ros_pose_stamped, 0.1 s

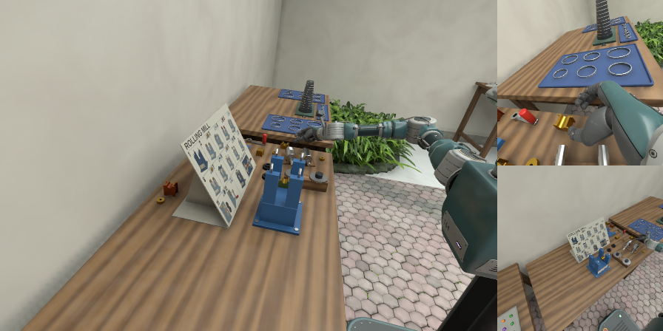R 541 -641 823, 79 -3 -61, -4 -100 1, 42, tips 15 18 124, 23 75 126, 6 75 126, -10 40 66, -21 39 60. Base. Camera 519 647 1362, 17 -85 -49, -97 -24 8
pose: {position: {x: 0.5410, y: -0.6405, z: 0.8234}, orientation: {x: 0.898, y: -0.015, z: 0.439, w: 0.012}}
gripper: {position: 0.0421}
thumb: {thumb_x: 0.0151, thumb_y: 0.0183, thumb_z: 0.1242}
index: {index_x: 0.0234, index_y: 0.0752, index_z: 0.1256}
middle: {middle_x: 0.0065, middle_y: 0.0754, middle_z: 0.1255}
ring: {ring_x: -0.0097, ring_y: 0.0399, ring_z: 0.0661}
little: {little_x: -0.0213, little_y: 0.0389, little_z: 0.0597}
base: {forward: 0.0000, left: 0.0000, turn_left: 0.000}

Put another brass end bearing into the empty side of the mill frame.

pose: {position: {x: 0.5417, y: -0.6415, z: 0.8192}, orientation: {x: 0.899, y: -0.016, z: 0.437, w: 0.014}}
gripper: {position: 0.0424}
thumb: {thumb_x: 0.0151, thumb_y: 0.0181, thumb_z: 0.1242}
middle: {middle_x: 0.0064, middle_y: 0.0758, middle_z: 0.1255}
ring: {ring_x: -0.0097, ring_y: 0.0398, ring_z: 0.0661}
little: {little_x: -0.0211, little_y: 0.0389, little_z: 0.0598}
base: {forward: -0.0001, left: 0.0003, turn_left: 0.000}
